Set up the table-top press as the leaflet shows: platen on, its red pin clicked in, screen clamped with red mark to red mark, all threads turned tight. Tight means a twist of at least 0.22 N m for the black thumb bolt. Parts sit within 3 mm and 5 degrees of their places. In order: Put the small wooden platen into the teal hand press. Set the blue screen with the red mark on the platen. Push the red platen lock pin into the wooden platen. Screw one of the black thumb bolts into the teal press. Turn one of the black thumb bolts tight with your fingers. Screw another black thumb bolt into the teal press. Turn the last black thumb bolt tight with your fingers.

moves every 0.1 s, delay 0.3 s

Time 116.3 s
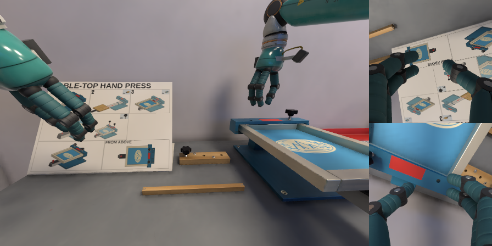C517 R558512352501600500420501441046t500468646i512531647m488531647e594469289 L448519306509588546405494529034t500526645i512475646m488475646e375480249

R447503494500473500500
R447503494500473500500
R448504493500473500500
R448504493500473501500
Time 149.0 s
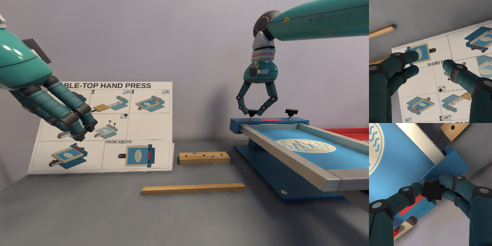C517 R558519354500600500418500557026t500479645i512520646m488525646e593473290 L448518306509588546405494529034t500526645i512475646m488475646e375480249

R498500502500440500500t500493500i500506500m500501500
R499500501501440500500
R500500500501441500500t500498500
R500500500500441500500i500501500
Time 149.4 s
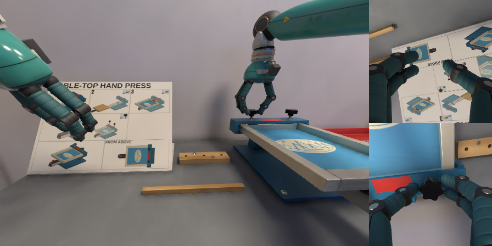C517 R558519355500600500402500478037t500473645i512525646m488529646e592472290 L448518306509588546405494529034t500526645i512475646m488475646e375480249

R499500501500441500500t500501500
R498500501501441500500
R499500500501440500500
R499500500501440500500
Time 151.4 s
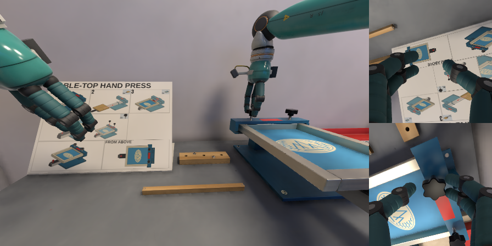C517 R557519354500600500504500600041t500470645i512528647m488529647e593469289 L448518306509588546405494529034t500526645i512475646m488475646e375480249

R500500500500498500500t500505500i500495500m500499500
Rt500505500i500495500
Rt500505500i500495500
Rt500501500i500499500m500497499
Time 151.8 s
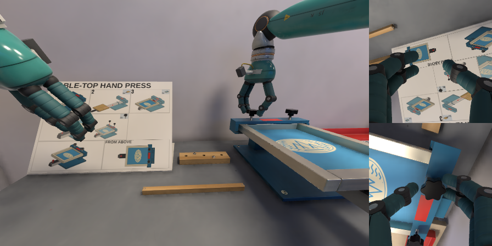C517 R558519354500600500462500593032t500475645i512524647m488526647e593469289 L448518306509588546405494529034t500526645i512475646m488475646e375480249

Rt500511496i500490497m500488497
Rt500523490i500481493m500479493
Rt500530484i500475489m500473490
Rt500529485i500476490m500475490
Rt500529485i500476490m500474490
R500499500
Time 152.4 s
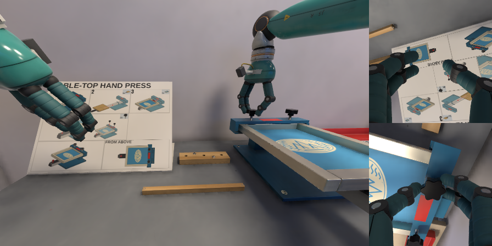C517 R558519354500600500462500593026t500479645i512521646m488524647e593469289 L448518306509588546405494529034t500526645i512475646m488475646e375480249

Rt500524489i500480492m500478492
Rt500520491i500483494m500481494
R500499500500504500500
R500499500500525500500
R499499500500547500500
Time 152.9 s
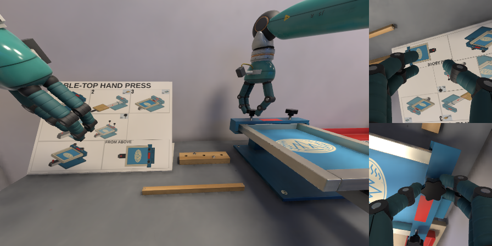C517 R558519354500600500462500593025t500480645i512521646m488524647e594469289 L448518306509588546405494529034t500526645i512475646m488475646e375480249

R499499500499557500500
R500499500499559500500t500524490i500481493m500478493
R500499499499559500500t500526487i500478491m500476491
R500499499499560500500t500529485i500476490m500474490
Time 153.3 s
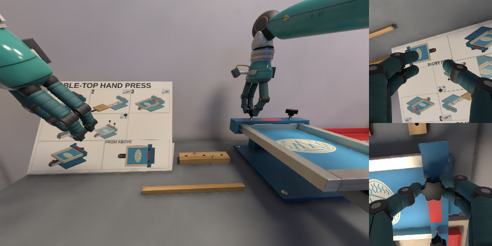C517 R557519355500600500519500598025t500480645i512521646m488524647e593469289 L448518306509588546405494529034t500526645i512475646m488475646e375480249

R500499499499560500500
R500499498499560500500
R500499498499560500500
R500499497499560501500
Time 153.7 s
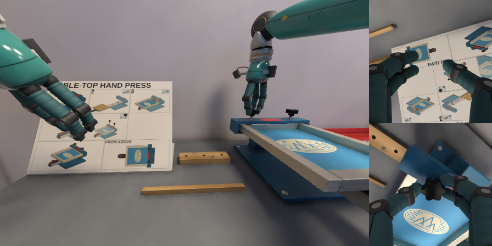C517 R557519355500600500588499547025t500480645i512521646m488524647e592469290 L448518306509588546405494529034t500526645i512475646m488475646e375480249

R500499497499560501500
R500499496498559501500
R499499496498559500500e499505500
R498499496499560500500
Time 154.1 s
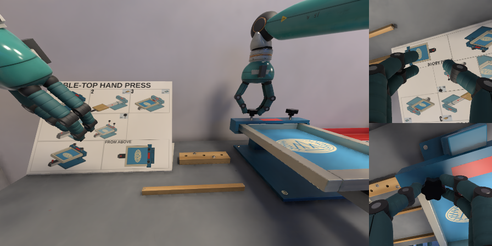C517 R557519356500600501592500461025t500480645i512520646m488523646e592470290 L448518306509588546405494529034t500526645i512475646m488475646e375480249

R498499496499560501500
R498499496499559501500
R497499496499559501500
R497499497499559500500
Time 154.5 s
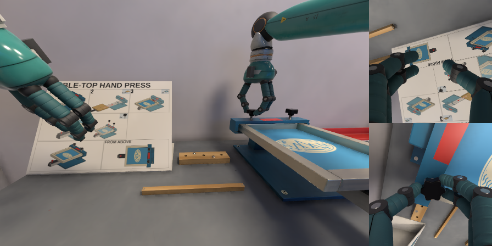C517 R558519356500600500527500404025t500479645i512519646m488522646e592471290 L448518306509588546405494529034t500526645i512475646m488475646e375480249

R496499497499559500500
R496499498500560501500
R496499498500559501500
R496498500500560501500i500482493
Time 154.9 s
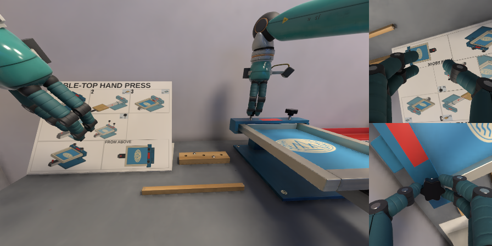C517 R559519356501600500442500418024t500479645i512519646m488522646e592472290 L448518306509588546405494529034t500526645i512475646m488475646e375480249

R496498501500560501500
R499500501500487500500
Ri500487494m500474490
R500500503
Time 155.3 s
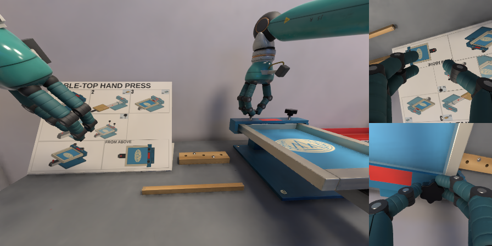C517 R558520354500600500400500492020t500481644i512514645m488523646e594472290 L448518306509588546405494529034t500526645i512475646m488475646e375480249

hold
R498500502i500484493
R498500502500501500500
R497499504501506500500
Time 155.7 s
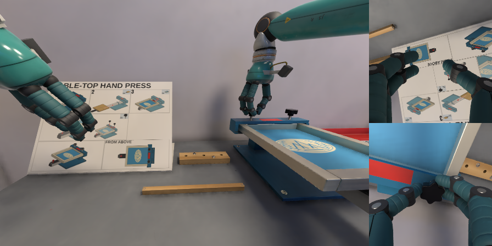C517 R559520354500600500408500461020t500481644i512515645m488523646e594472289 L448518306509588546405494529034t500526645i512475646m488475646e375480249

R496498506501512500500
R496498506501515500500
R496498506501516500500
R496498506501517500500
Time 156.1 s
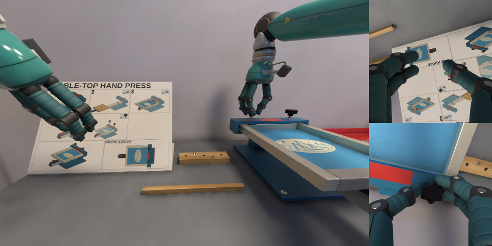C517 R559520355500600499404500470020t500481644i512514645m488523646e593472290 L448518306509588546405494529034t500526645i512475646m488475646e375480249

R497498506501516500500
R497498506501512500500i500483492m500475490
R497498506501509500500
R498498506502507501500
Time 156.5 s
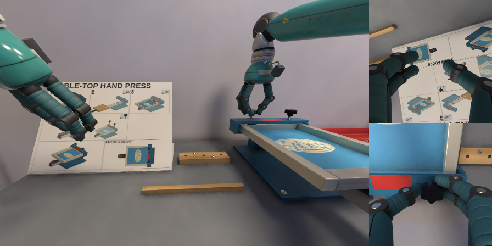C517 R558520354501600499400501493020t500481644i512514645m488523646e593472290 L448518306509588546405494529034t500526645i512475646m488475646e375480249

R498498506502507501500
R498498507501507500500
R498498507501507500500
R498498506501506500500
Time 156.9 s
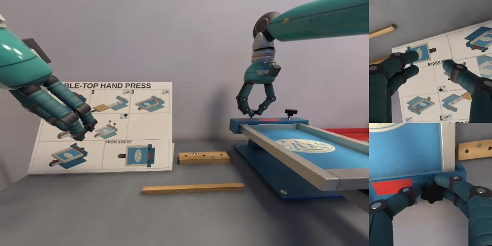C517 R558520354500600500400500503020t500481644i512514645m488523646e593472290 L448518306509588546405494529034t500526645i512475646m488475646e375480249

R498498506501506500500
R498498507501507500500
R498498507501507500500
R499498506502507500500
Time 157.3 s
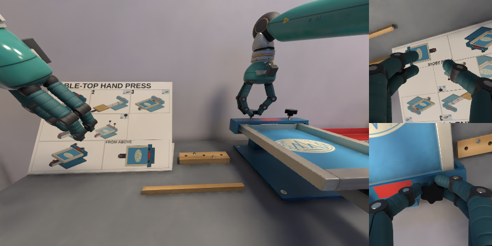C517 R558520354501600499401501510020t500481644i512514645m488523646e593472290 L448518306509588546405494529034t500526645i512475646m488475646e375480249

R499498506502507500500
hold
hold
R500501501500500500500
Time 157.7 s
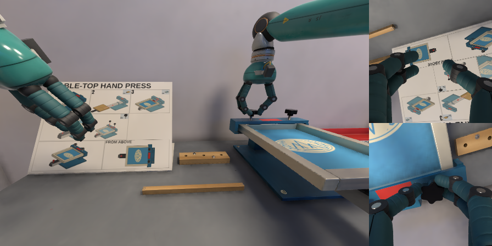C517 R558520354501600500402501518020t500481644i512514645m488523646e593473290 L448518306509588546405494529034t500526645i512475646m488475646e375480249

hold
hold
hold
R500500500500500500500
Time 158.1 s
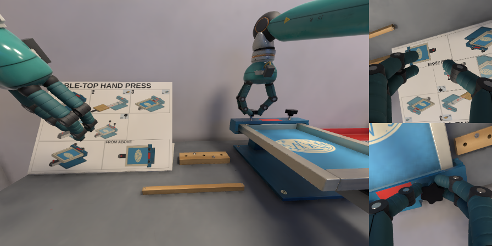C517 R558520354500600500402501518020t500481644i512514645m488523646e594473289 L448518306509588546405494529034t500526645i512475646m488475646e375480249

hold
hold
hold
Rt500525488i500485493m500477492
Rt500512496i500493497m500489497
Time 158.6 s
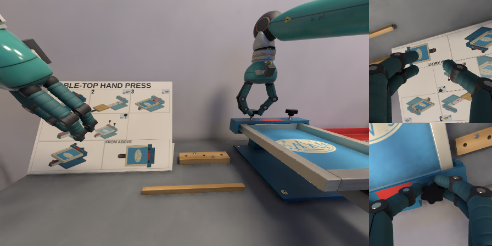C517 R558520354500600500402500518020t500481644i512514645m488523646e594473289 L448518306509588546405494529034t500526645i512475646m488475646e375480249

Rt500499500i500501500m500500501
Rt500498500i500502500m500502500
Rt500497500i500503500m500502500
Rt500497500i500504500m500503500
Rt500492501i500513501m500507500
Ri500514501
Rt500494501i500510501m500503500
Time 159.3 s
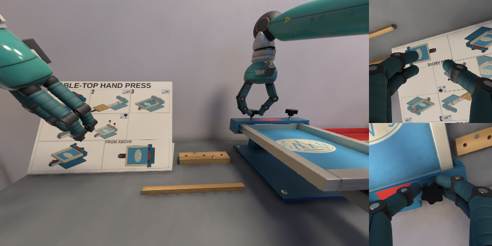C517 R558520354500600499402500518027t500478644i512517645m488526647e594473289 L448518306509588546405494529034t500526645i512475646m488475646e375480249

Rm500499500
Rt500498500
R500489502501502500500
R499473505
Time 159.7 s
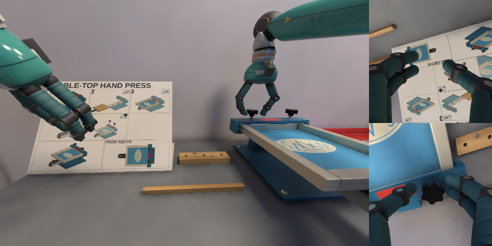C517 R558520354500600499402501518043t500470645i512529646m488531647e594473289 L448518306509588546405494529034t500526645i512475646m488475646e375480249

R502467497503500500500
R506471482506496500500
R512475469509494500500
R515477461511493500500
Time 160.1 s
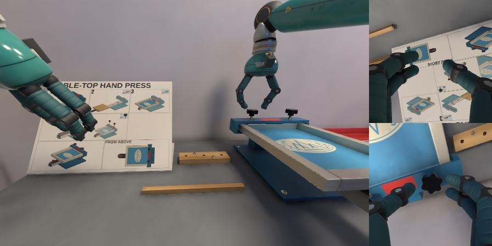C517 R558511354500600502402500520043t500469645i512530646m488530647e594468289 L448518306509588546405494529034t500526645i512475646m488475646e375480249

R515479458512493500500
R514479458512493500500
R514479458512492499500
R515480459511492499500
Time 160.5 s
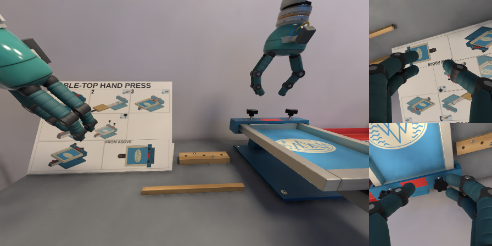C517 R564500339500598519400498510043t500469645i512530646m488530647e613465277 L448518306509588546405494529034t500526645i512475646m488475646e375480249

R511486471507495499500
R504494488
hold
hold
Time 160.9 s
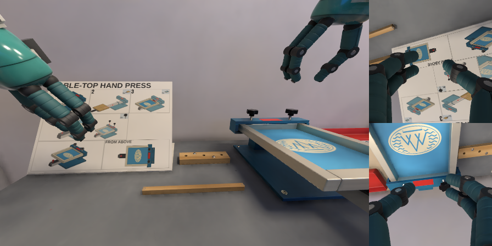C517 R570492324499594535400499499043t500469645i512530646m488530647e627459261 L448518306509588546405494529034t500526645i512475646m488475646e375480249

hold
hold
hold
hold
